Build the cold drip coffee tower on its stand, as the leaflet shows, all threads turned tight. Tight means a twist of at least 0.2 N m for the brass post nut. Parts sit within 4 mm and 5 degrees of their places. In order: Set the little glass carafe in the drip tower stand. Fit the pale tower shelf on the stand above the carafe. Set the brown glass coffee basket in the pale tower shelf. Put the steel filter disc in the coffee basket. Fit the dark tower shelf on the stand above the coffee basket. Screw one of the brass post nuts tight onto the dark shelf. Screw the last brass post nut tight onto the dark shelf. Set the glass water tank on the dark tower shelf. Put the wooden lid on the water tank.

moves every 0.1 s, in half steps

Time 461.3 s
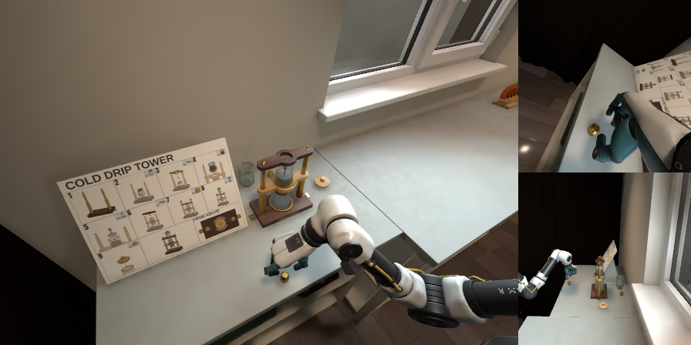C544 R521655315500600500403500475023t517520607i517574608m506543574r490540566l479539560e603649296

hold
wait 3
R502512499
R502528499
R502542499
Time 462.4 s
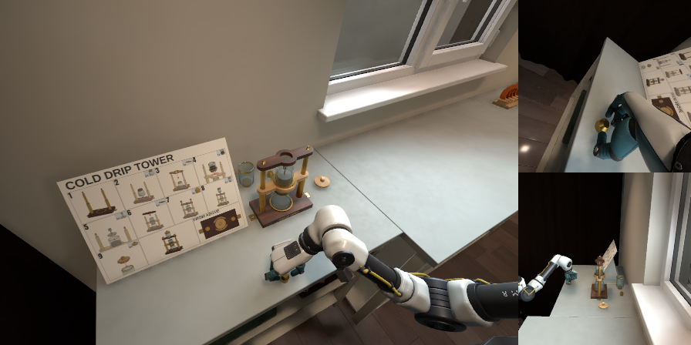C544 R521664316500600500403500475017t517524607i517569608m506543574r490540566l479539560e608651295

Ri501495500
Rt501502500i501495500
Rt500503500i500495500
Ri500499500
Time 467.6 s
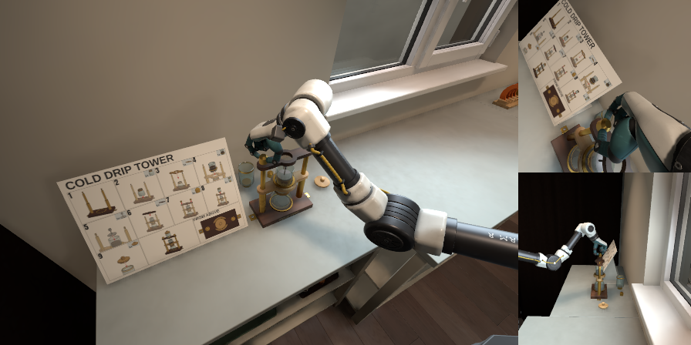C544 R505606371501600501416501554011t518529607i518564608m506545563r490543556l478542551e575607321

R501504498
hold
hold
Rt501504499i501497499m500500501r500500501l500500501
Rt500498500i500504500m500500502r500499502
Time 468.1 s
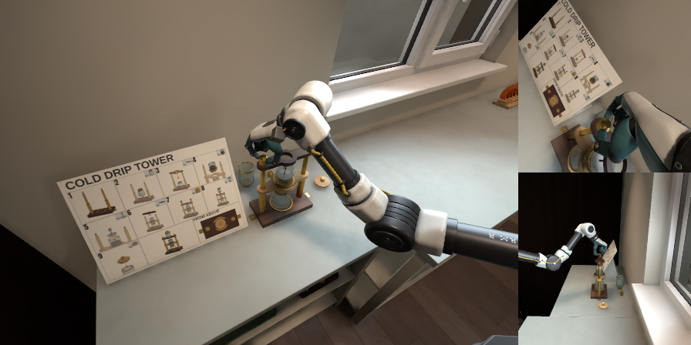C544 R505607371501600501416501555011t518529607i518564608m506545563r490543557l478542552e575607321

Rt499497500i501505500m500500503r500499502l500499502
Rt494498500i505503500r500500502l501499502
Rt490501500i510499500m500500502r500500502
Rt487503500i511496500m500500502r500500502l501500502
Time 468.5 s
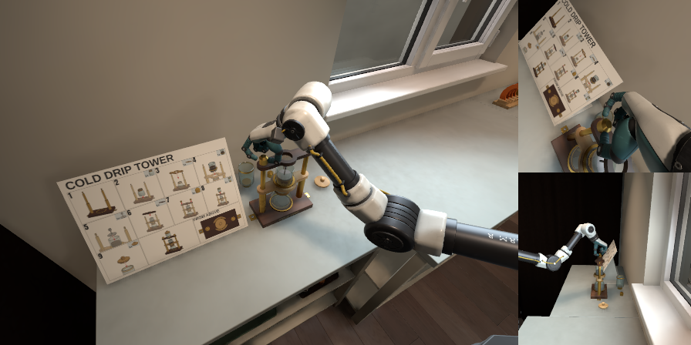C544 R505607371501600501416501554014t510527607i526567608m506545566r490542560l479541554e575607321

Rt491504500i507495500
Rt498506499i501494499m500500502r500500501l500500501
Rt504508499i496492498r500500501
Rt507510498i495491497l500500501
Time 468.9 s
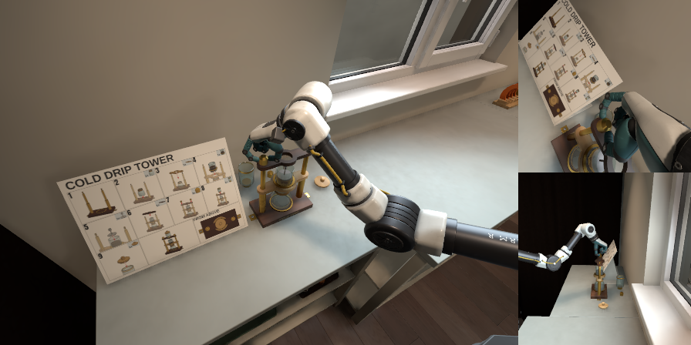C544 R505607371501600501416501555005t506532607i528559608m506545569r490542561l478541555e575607321

Rt507507498
Rt507506498i496495498
Rt507506497i495495497r500500501
Rt508506497i494495497
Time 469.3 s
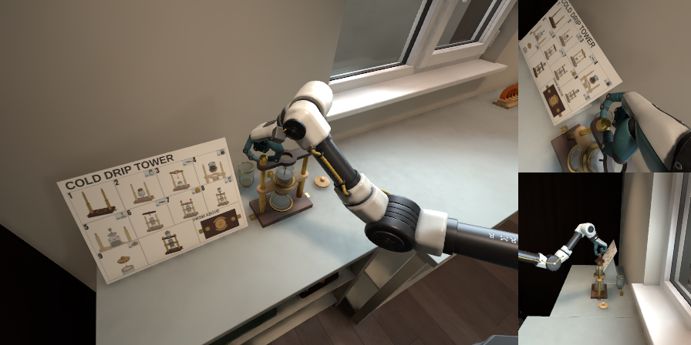C544 R505607371501600501416501555006t508532608i527560609m506545569r490542562l478541556e575607321

Rt509506496i494495496m500500501
Rt509506496i494494496
Rt508506496i495493496
Rt507507495
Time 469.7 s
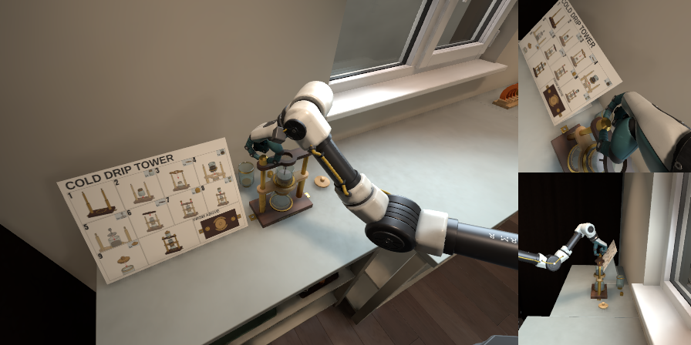C544 R505607371501600501416501554010t516530608i519564609m506545570r490542562l478541556e575607321

R499498496499500498500t506507496
Rt503499499i499500500
Rt502498499i499504500
Rt501497499i499505500
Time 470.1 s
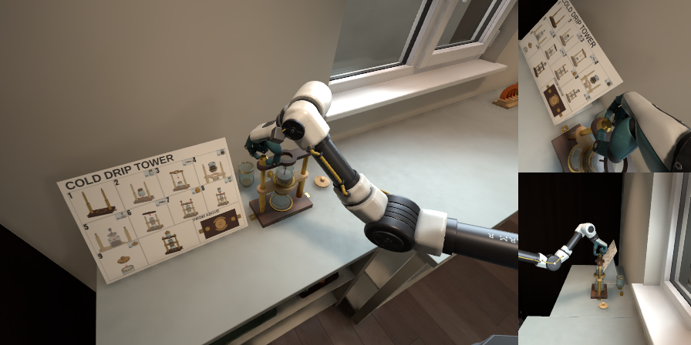C544 R505607371502600500416501554013t520527607i517566609m506545570r490542562l478541556e575607321

R501496498t497498499i503503499
Rt490500500i508500500
Rt486502500i512496500
Rt487503500i510495500
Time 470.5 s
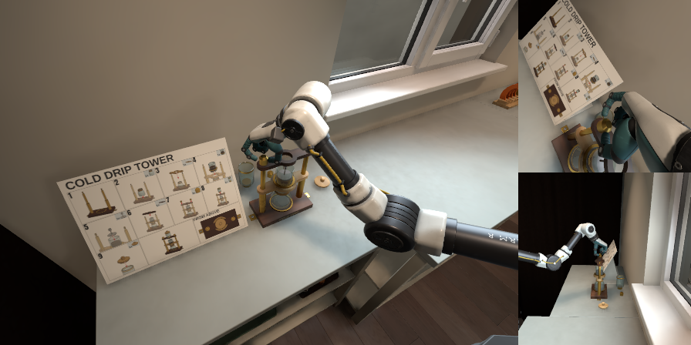C544 R505607371502600500416502554013t508527607i528566609m506545570r490542562l478541556e575607321

Rt494505500i504494500
Rt502508499i499493498
Rt506510498i495491497
Rt507508498
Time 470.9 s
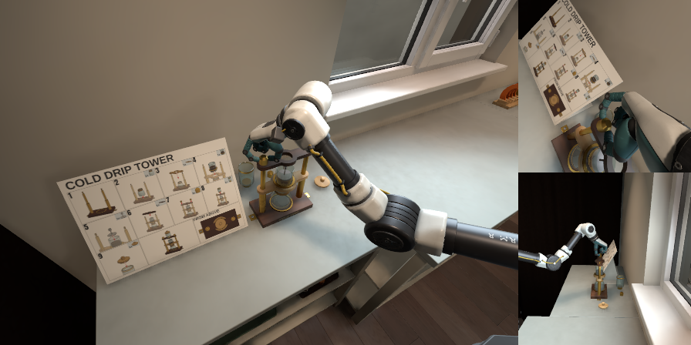C544 R505607371502600500416501554005t506532607i529559608m506545570r490542562l478541556e575607321

Rt507506498
Ri495495497
Rt508506497
Rt508505497i494495497
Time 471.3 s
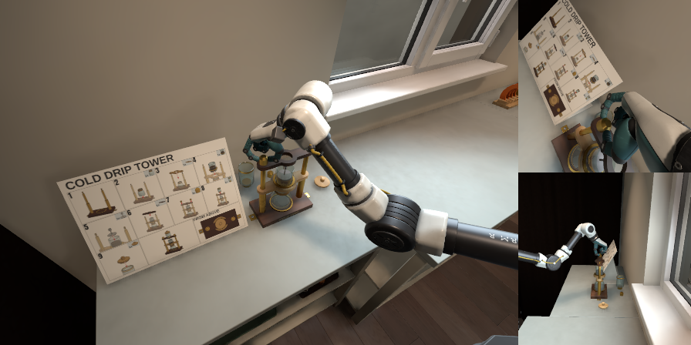C544 R505607371502600500416501554007t509531608i526562609m506545570r490542562l478541556e575607321

Rt509506496i494494496
Rt509506496i494493496
Rt508506495i496492496
hold
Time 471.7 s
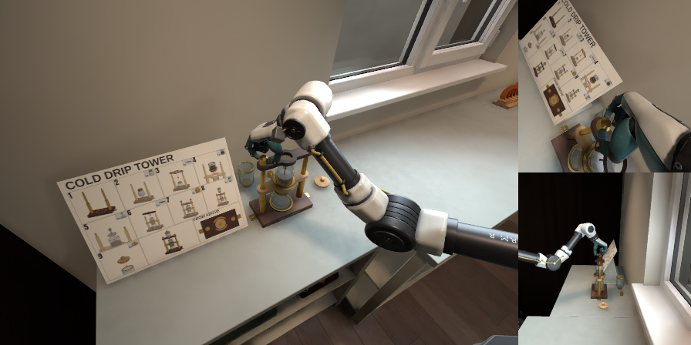C544 R505607371502600500416501554010t518529608i518564609m506545570r490542562l478541556e575607321

Rt502499499i499500500
Rt501498499i499502500
Rt501497499i499505500
Rt499498499i501504499
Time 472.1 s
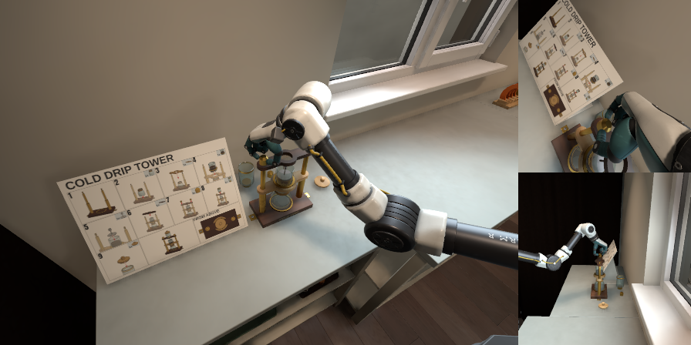C544 R505607371502600500416501554014t519527607i517566609m506545570r490542562l478541556e575607321

Rt493499500i506501500
Rt488501500i511498500
Rt487503500i512495500
Rt492505500i507495500
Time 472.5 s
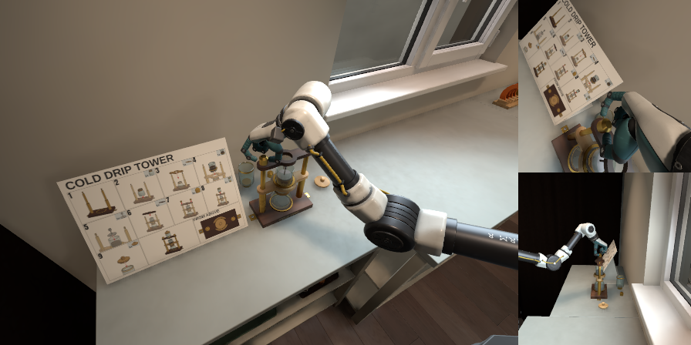C544 R505607371502600500416502554012t506528607i530565609m506545570r490542562l478541556e575607321

Rt499507500i501493499
Rt504509499i496491498
Rt506510498i494491497
Rt507507498i496495498
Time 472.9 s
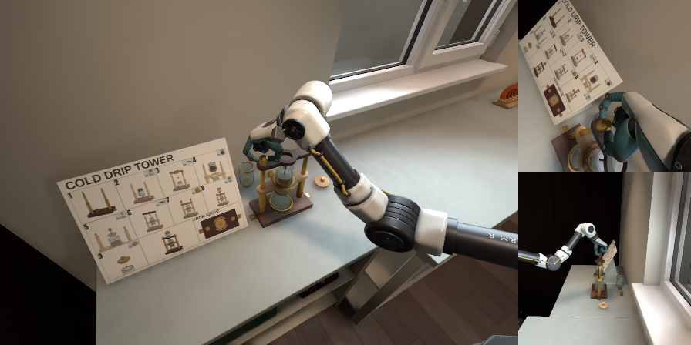C544 R505607371502600500416501554005t506532608i528559609m506545570r490542562l478541556e575607321

Ri496495497
Rt508506497i496495497
Rt508506496i494495496
Rt509506496i494495496
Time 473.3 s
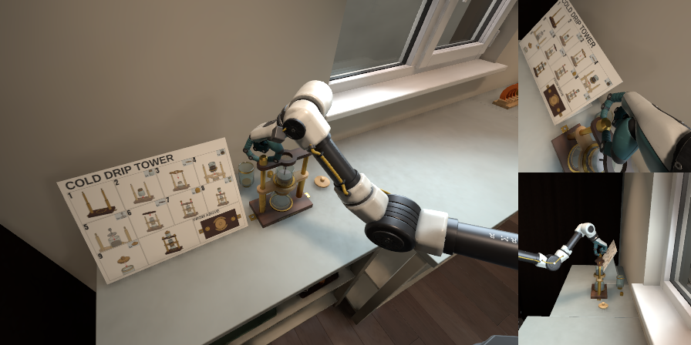C544 R505607371502600500416501554008t511531608i525563609m506545570r490542562l478541556e575607321

Rt509506496i494494496
Rt508506496i495492496
Rt507507496
hold
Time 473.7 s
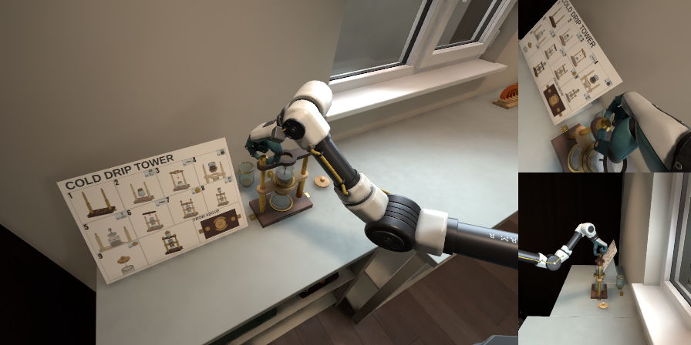C544 R505607371502600500416501554010t519530607i518564609m506545570r490542562l478541556e575607321

Rt501499499i499501499
Rt500497499i499504499
hold
Rt495498500i504503500
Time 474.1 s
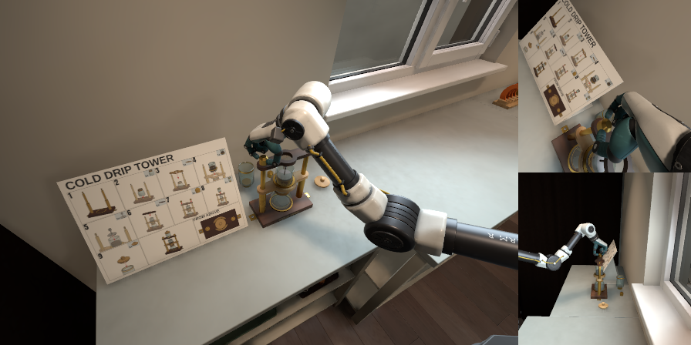C544 R505607371502600500416502554014t519526606i517567608m506545570r490542562l478541556e575607321

Rt490500500i510500500
Rt486502500i513496500
Rt489504500i509495500
Rt496506500i503494500
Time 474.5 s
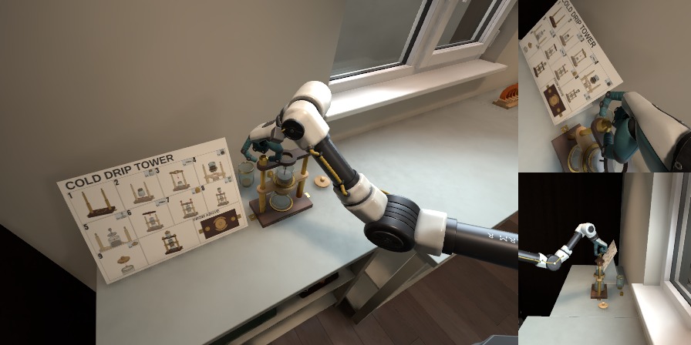C544 R505607371502600500416502554010t504529607i531564608m506545570r490542562l478541556e575607321

Rt502508499i497492498
Rt506510498i495491497
Rt507507498i495493497
Rt507506498i496495498
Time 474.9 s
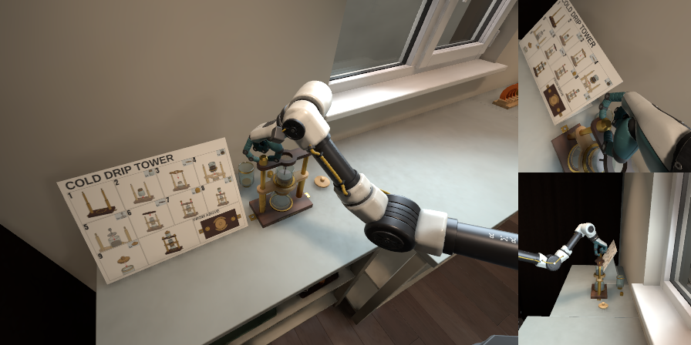C544 R505607371502600500416501554005t506532607i529559608m506545570r490542562l478541556e575607321

Rt507506497i495495497
Rt508506497i495495497
Rt508506496i494495496
Rt509506496i494494496
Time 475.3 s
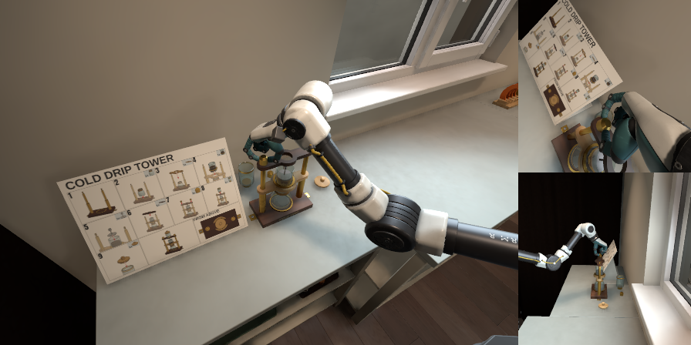C544 R505607371502600500416501554008t511531608i525563609m506545570r490542562l478541556e575607321

Rt508506496i494493496
Rt507506496
Rt506507495
Rt502499499i499500500
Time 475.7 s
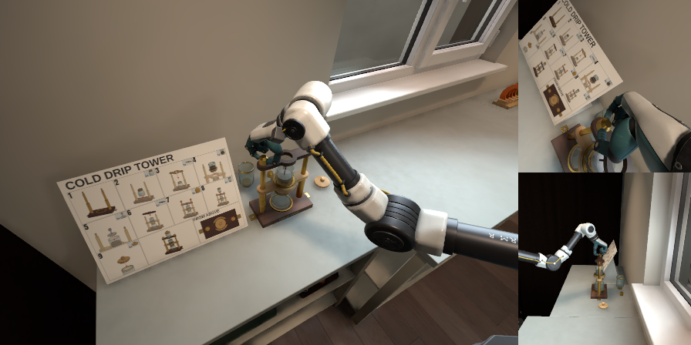C544 R505607371502600500416501554010t519529607i518564609m506545570r490542562l478541556e575607321

Rt501498499i499503500
Rt500497499i499505500
Rt498498499i502503499
Rt492500500i507501500
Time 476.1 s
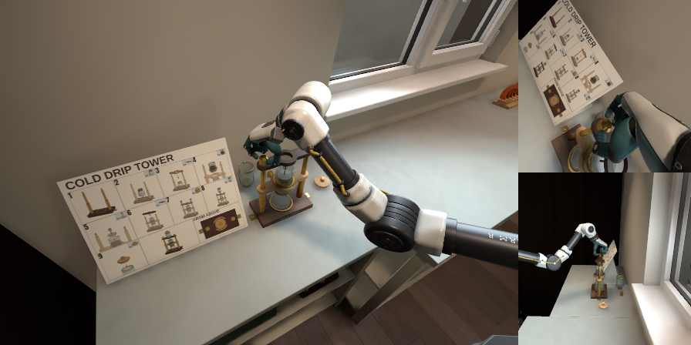C544 R505607371502600500416501554015t519526606i518568608m506545570r490542562l478541556e575607321

R503496497t487502500i512497500
Rt487503500i511495500
Rt493504500i506494500
Rt500507499i499493498
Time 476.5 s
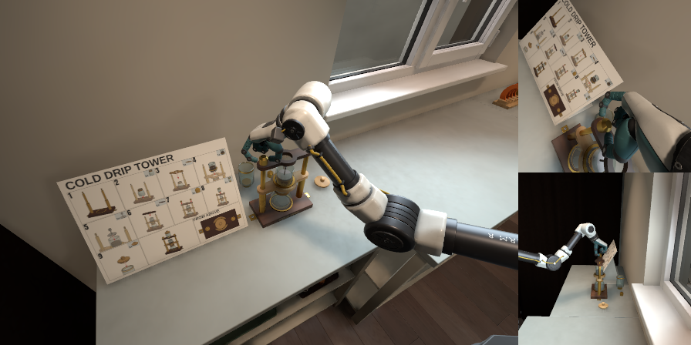C544 R505607371502600500416502554009t504530607i531562609m506545570r490542562l478541556e575607321

Rt505509498i495491497
Rt506510498i495492497
Rt507507498
Rt507506498i496495498
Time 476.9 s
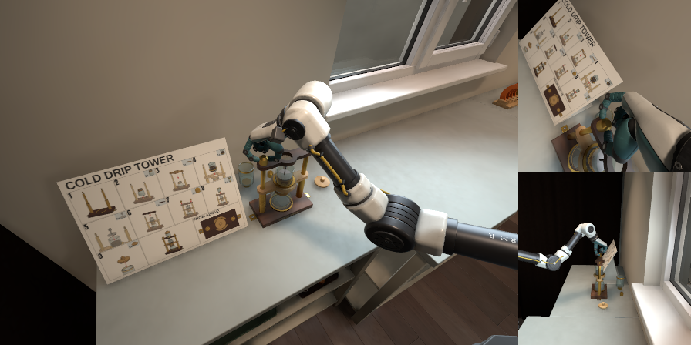C544 R505607371502600500416501554005t507532607i529559608m506545570r490542562l478541556e575607321

Rt508505497i495495497
Rt508505497i494495497
Rt509505496i494495496
Rt509506496i494494496
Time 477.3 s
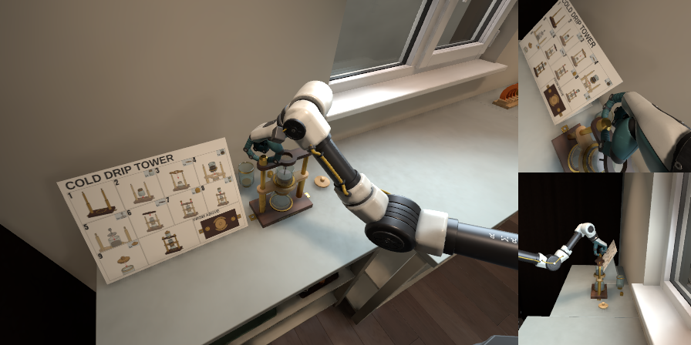C544 R505607371502600500416501554008t512531608i524563609m506545570r490542562l478541556e575607321

Rt508506496i495492496
Rt506507496
Rt504507496
Rt502498499i500502500
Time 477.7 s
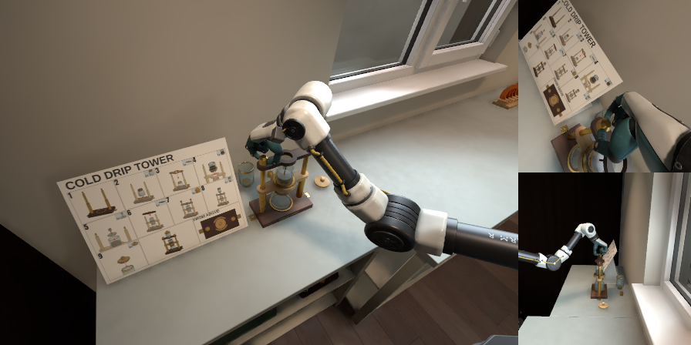C544 R505607371502600500416501554011t519529607i518564609m506545570r490542562l478541556e575607321

Rt501497499i499505500
Rt499497499i500505500
Rt494499500i505502500
Rt489501500i511498500
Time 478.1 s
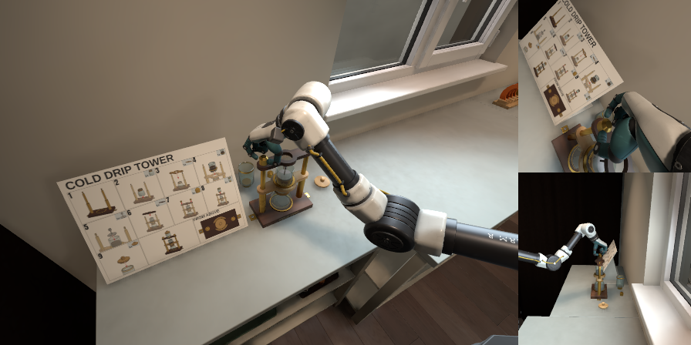C544 R505607371502600500416502554016t515526607i521568609m506545570r490542562l478541556e575607321

Rt486503500i512495500
Rt490504500
Rt497506500i501494499
Rt504508499i497492498
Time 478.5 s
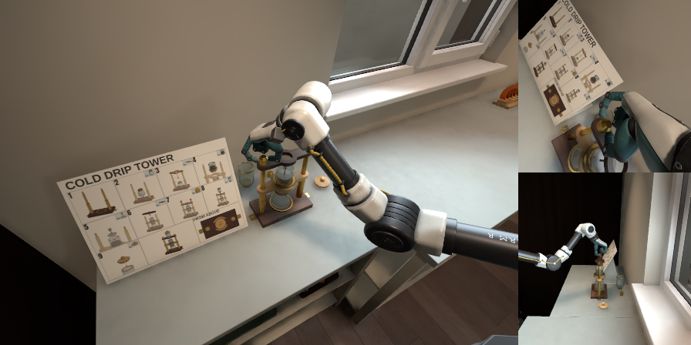C544 R505607371502600500416502554007t504531607i530561608m506545570r490542562l478541556e575607321

Rt507510498i495491497
Rt507507498
Ri496495497
Rt507506497i495495497
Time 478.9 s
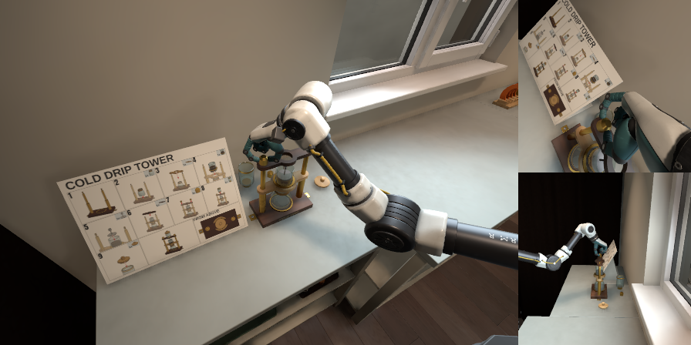C544 R505607371502600500416501554006t507532608i528560608m506545570r490542562l478541556e575607321

Rt508506497i494495497
Rt509505496i494495496
Rt509506496i494494496
Rt508506496i495492496
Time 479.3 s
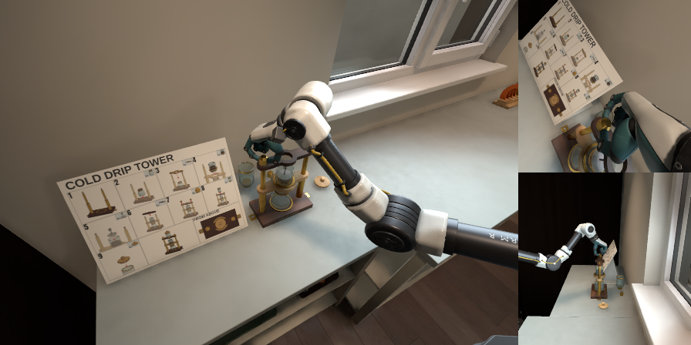C544 R505607371502600500416501554009t515530608i521564609m506545570r490542562l478541556e575607321

Rt507507496
Rt505507496i499492496
Rt502499499i499500500
Rt501497499i499504500
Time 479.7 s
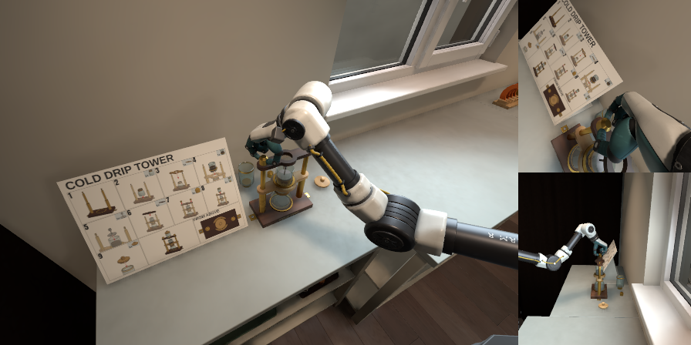C544 R505607371502600500416501554012t519528607i517564609m506545570r490542562l478541556e575607321

Ri499505500
Rt497498499i503503499
Rt491500500i509500500
Rt486502500i512496500
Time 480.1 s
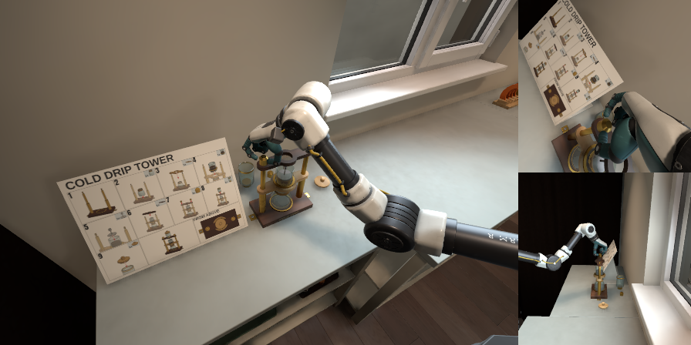C544 R505607371502600500416502554015t513526607i524568609m506545570r490542562l478541556e575607321

Rt487503500i510495500
Rt494505500i504494499
Rt502508499i499493498
Rt506510498i495491497
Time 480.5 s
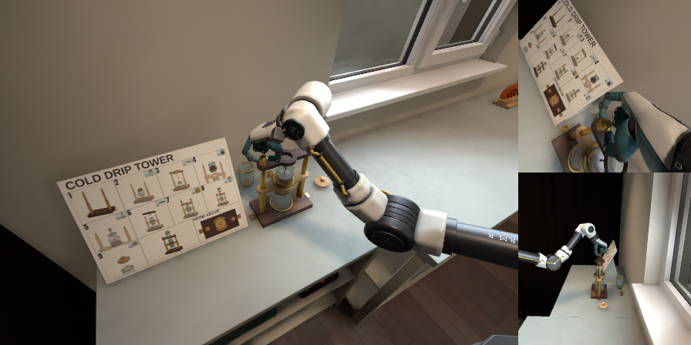C544 R505607371502600500416502554005t505532607i529559607m506545570r490542562l478541556e575607321

Rt507508499i495493498
Rt507506498
Ri495495497
Rt508506497
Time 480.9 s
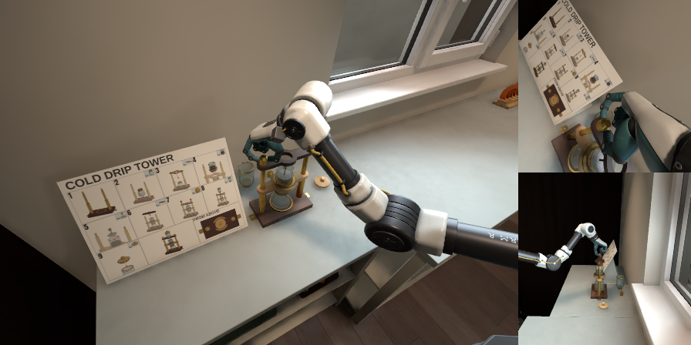C544 R505607371502600500416501554006t508532608i527561609m506545570r490542562l478541556e575607321

Rt508505496i494495496
R499500498t509505496i494494496
Rt509506496i495493496
Rt508506496i496492496
